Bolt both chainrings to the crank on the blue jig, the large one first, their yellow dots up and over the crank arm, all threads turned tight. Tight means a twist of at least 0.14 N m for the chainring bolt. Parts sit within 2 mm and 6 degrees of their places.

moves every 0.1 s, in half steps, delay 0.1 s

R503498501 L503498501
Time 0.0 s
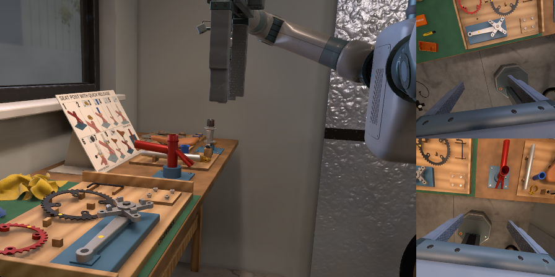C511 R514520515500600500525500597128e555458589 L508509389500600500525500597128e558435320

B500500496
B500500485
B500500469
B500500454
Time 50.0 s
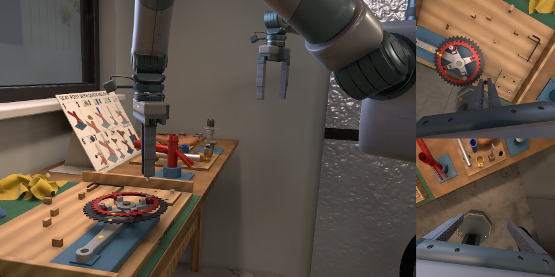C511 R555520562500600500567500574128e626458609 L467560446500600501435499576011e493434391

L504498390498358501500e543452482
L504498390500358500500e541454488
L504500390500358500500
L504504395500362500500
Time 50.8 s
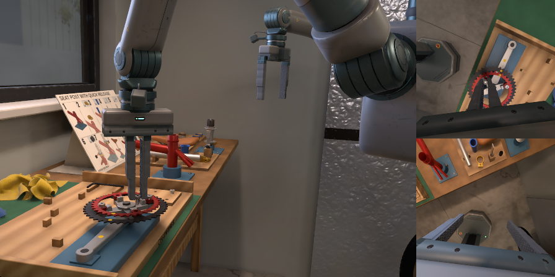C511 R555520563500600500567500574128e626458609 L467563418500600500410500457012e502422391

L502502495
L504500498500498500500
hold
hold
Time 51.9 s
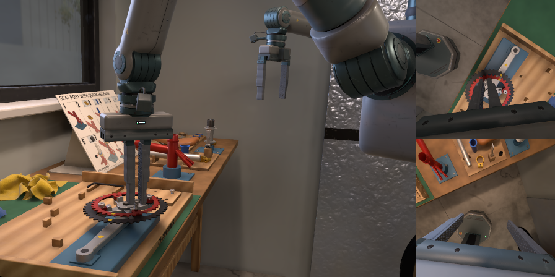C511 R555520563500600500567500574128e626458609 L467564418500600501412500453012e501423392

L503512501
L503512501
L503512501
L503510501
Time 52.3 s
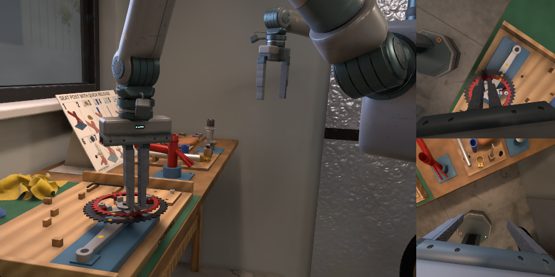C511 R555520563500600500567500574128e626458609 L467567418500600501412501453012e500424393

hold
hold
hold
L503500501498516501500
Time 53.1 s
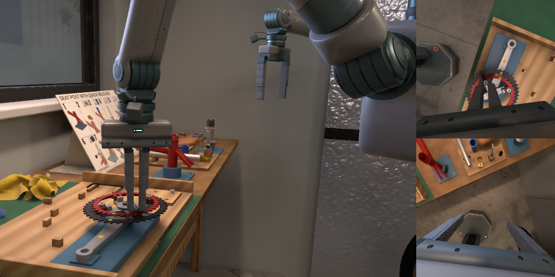C511 R555520563500600500567500574128e626458609 L467568418500600500400500495011e499427389

L502500499500642500500
L502500499501644502500e503552421
L502500499501646502500
L502498499501646502500
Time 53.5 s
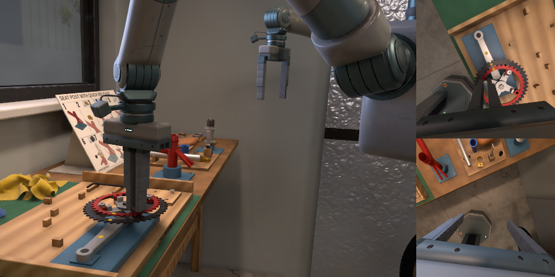C511 R555520563500600500567500574128e626458609 L467568418500600501422500562011e501434375

L500498500499646503500e503550444
L500498500499646503500
L500498500499646503500
L500498500499644503500e501542464
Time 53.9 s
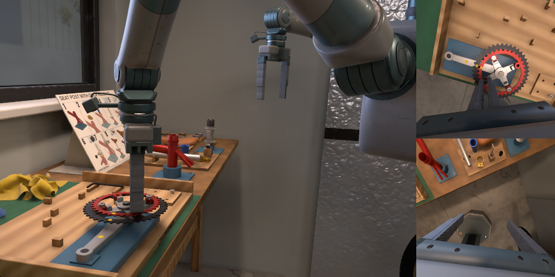C511 R555520563500600500567500574128e626458609 L467568418500600500494500600011e502442366

L500498500499644503500
L500498500501644502500
L501498502501646502500e501536473
L501498502499646503500
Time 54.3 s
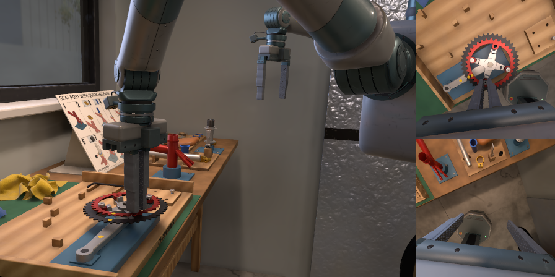C511 R555520562500600500567500574128e626458609 L467568418500600501570500571011e503448360

L501498502499646503500
L501498502499644503500e499530483
L501498502501644502500
L502498504501644502500
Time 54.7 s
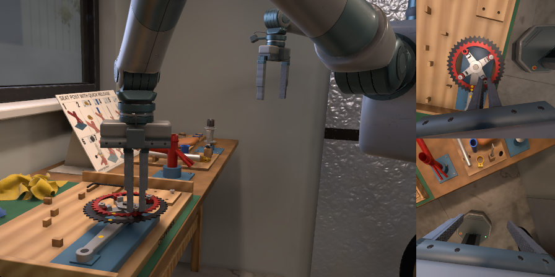C511 R555520562500600500567500574128e626458609 L467568418500600500600500496011e503452357

L502498504501646502500e499526487
L503498503501646502500
L503498503501644502500
L503498503500644500500
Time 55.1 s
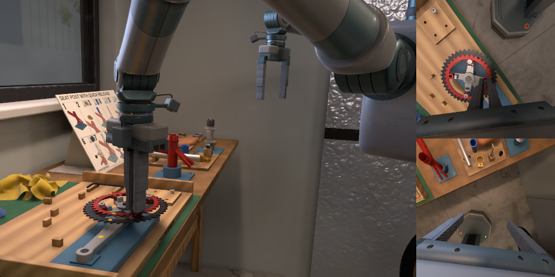C511 R555520562500600500567500574128e626458609 L466568418500600500564500423011e503456354

L503498503500644500500e498522490
L503498503500646500500
L503498501500638500510
L503498501500600500509
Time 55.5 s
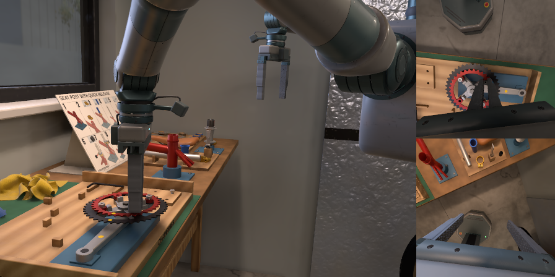C511 R555520563500600500567500574128e626458609 L466568418500600500478500402021e503459353

hold
hold
hold
hold
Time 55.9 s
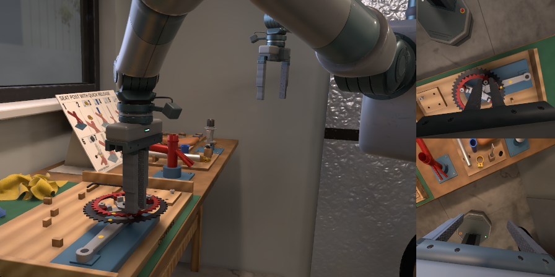C511 R555520563500600500567500574128e626458609 L466568418500600500464500407020e503460352

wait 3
L504492500
L504484505501496502500
L507476521501480502500
L510472541500462500500e483504517
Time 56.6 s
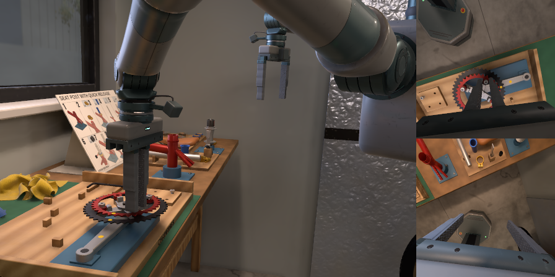C511 R555520562500600500567500574128e626458609 L467566419499600500467500406020e503459352

L515476566500442500500e467516529
L518482582500428500500e456508547
L519486593500416500503e448488568
L520492601502410499500e444462594
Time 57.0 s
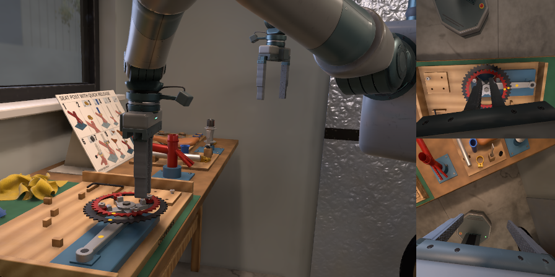C511 R555520563500600500567500574128e626458609 L469563431499600500504500400023e497460359

L522494609502404499500
L524498619503396501500
L526498627503388501500
L528498632503384501500
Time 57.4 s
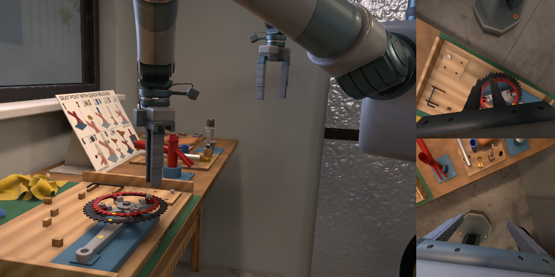C511 R555520563500600500567500574128e626458609 L472563450499600499559500419023e489449380

L528500632504382498503
L527506629504382498500
L524516619504382500504
L519536599503384501500e475510622
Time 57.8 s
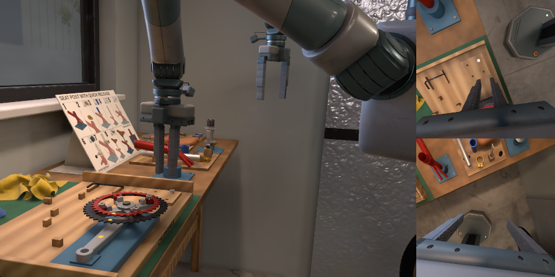C511 R555520563500600500567500574128e626458609 L476564471500600500596500473027e484441407

L515554575503392501500e467544586
L508560547502412499500e468556555
L505550524502438499500e474550530
L502532510503464501500e481540511
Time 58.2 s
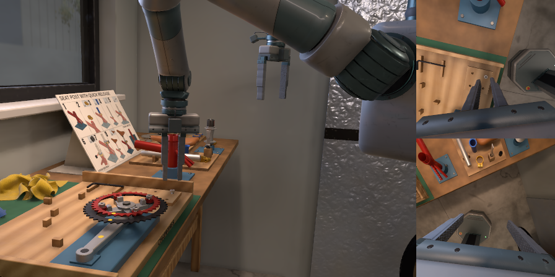C511 R555520563500600500567500574128e626458609 L478573481500600499596500527027e479447419

L503516505e485532496
Le490522493
hold
hold
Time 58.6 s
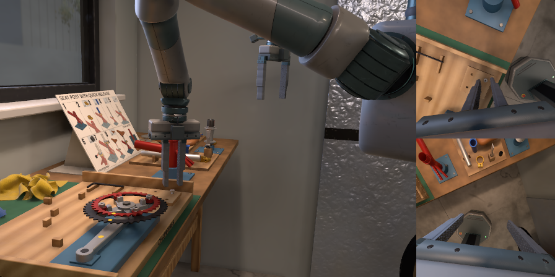C511 R555520563500600500567500574128e626458609 L478575482499600500594501534027e478451418

L502498499500500500500
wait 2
L502502499
L501508497500500500494
L501516497
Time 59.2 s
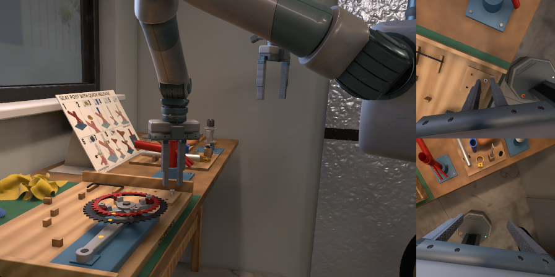C511 R555520563500600500567500574128e626458609 L478576482499600500594500534021e478452418

L502520499499500498500
L504518498
L504514498
hold
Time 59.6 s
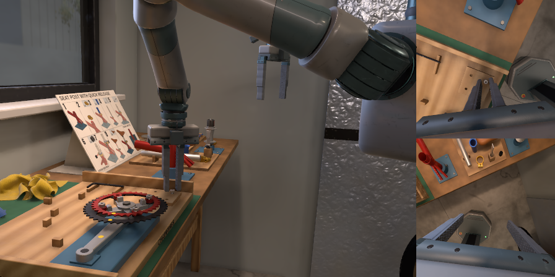C511 R555520563500600500567500574128e626458609 L478580482500600500594500534021e477454419

L502502499501500502497
hold
L502498499500500500482
hold
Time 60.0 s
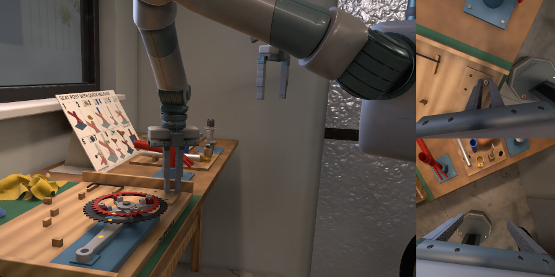C511 R555520563500600500567500574128e626458609 L478580482500600500594500533011e477454419

hold
hold
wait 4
L502500499
hold
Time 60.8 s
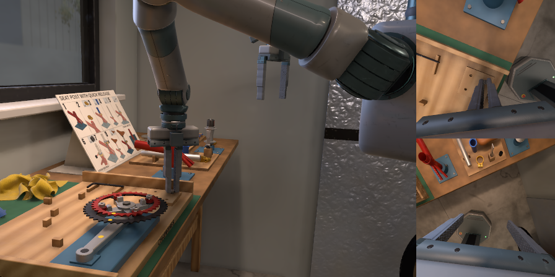C511 R555520563500600500567500574128e626458609 L478580482500600500594500534010e477454419

hold
L500494500
L502486499
L502470499
L500454500501498502500
L497452493501480502500
L492456484500456500500
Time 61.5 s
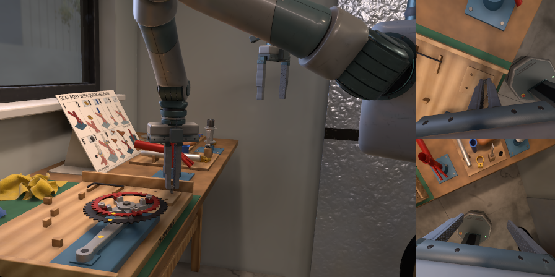C511 R555520563500600500567500574128e626458609 L478574482500600500593500536010e478451416

L486456469500422500500
L477448460500394500500
L473442451500374500500
L470442445500366500500
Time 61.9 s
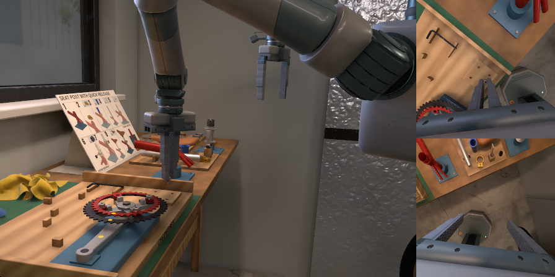C511 R555520563500600500567500574128e626458609 L475567477500600501569500572010e481445409

L468456440498364501500
L463472435498364501500
L459486431499364498500
L458494429500364500500
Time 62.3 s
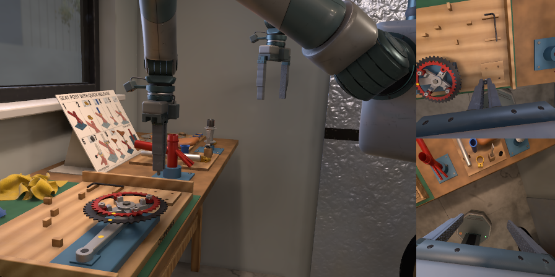C511 R555520563500600500567500574128e626458609 L468561465500600500488500599010e486440401

L457496427500364500500
L457496427498364501500
L459496426498364501500e519476489
L457498427498364501500e518474496
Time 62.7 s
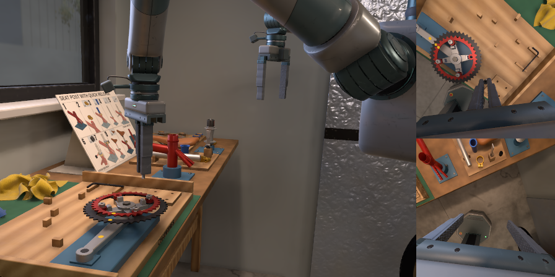C511 R555520562500600500567500574128e626458609 L461560455500600500428500569010e489437395

L458502429499364503500e515476504
L460506433501368502500e511478510
L470512445501388502500e504484518
L480514461500414500500e498492523
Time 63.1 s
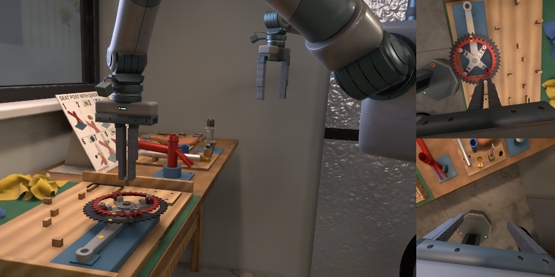C511 R555520563500600500567500574128e626458609 L454561443500600500400500498010e492433396

L490512478498448501500e495498522
L496508491498474501500
hold
hold
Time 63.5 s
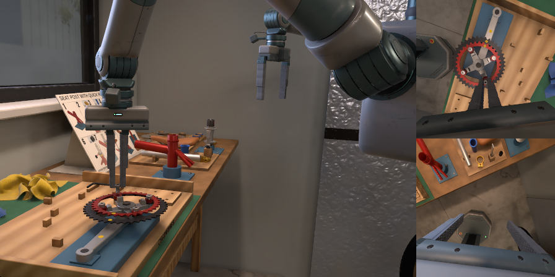C511 R555520563500600500567500574128e626458609 L452564439500600500405500468010e492432398

hold
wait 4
L505498502
hold
hold
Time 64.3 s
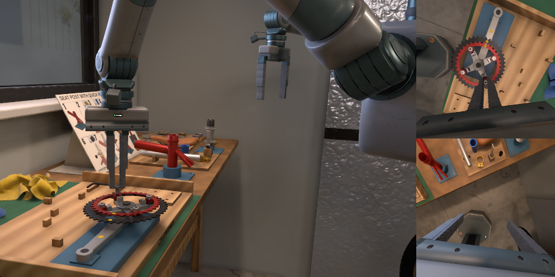C511 R555520563500600500567500574128e626458609 L452564439500600500405500468010e491432398

L503496501
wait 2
L503500501
L503502501
L503506501
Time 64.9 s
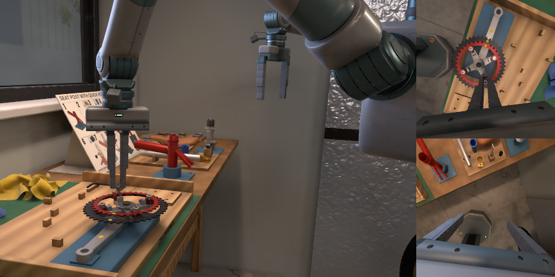C511 R555520563500600500567500574128e626458609 L452564440500600500405500468010e491432398

L502508499
L504510498
L504512498
L504510500
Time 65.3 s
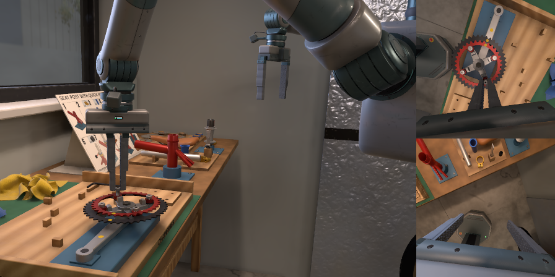C511 R555520563500600500567500574128e626458609 L452566440500600500405500468010e490433399

L503508501
L503504501
hold
hold
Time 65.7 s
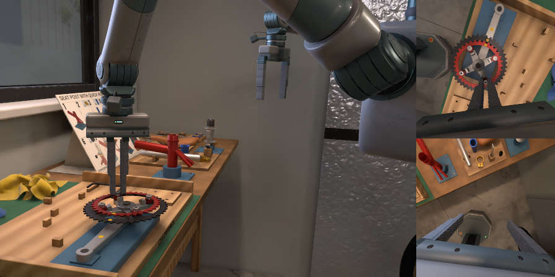C511 R555520562500600500567500574128e626458609 L452567440500600500405500468010e490434400

L503498501500516500500
L504498498500536500500
L504498498500574500500
L504498498500608500500
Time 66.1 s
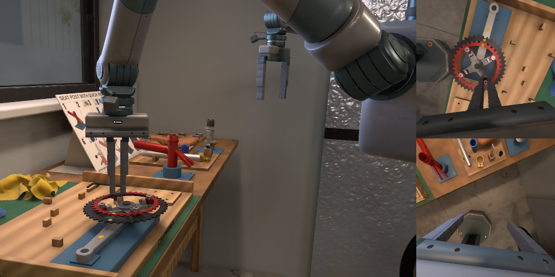C511 R555520563500600500567500574128e626458609 L452567440500600500400500493010e490436397

L504498498500632500500e491546442
L502498499500642500500
L502498499500644500500
L503498501500644500500
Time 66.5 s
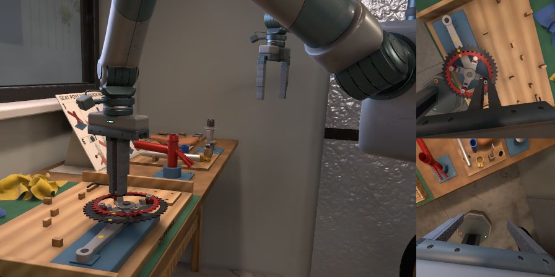C511 R555520563500600500567500574128e626458609 L452567439500600500419500559010e489443387

L503498501500644500500
L503498501500644500500e495542469
L501498502500644500500
L501498502498644501500
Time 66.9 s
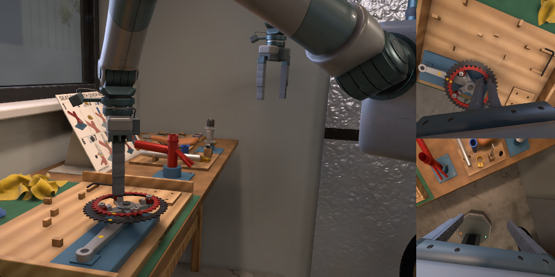C511 R555520562500600500567500574128e626458609 L452567439500600500489500599010e488451379

L501498502500646500500
L501498502500646500500
L501498502500646500500
L501498502501644502500
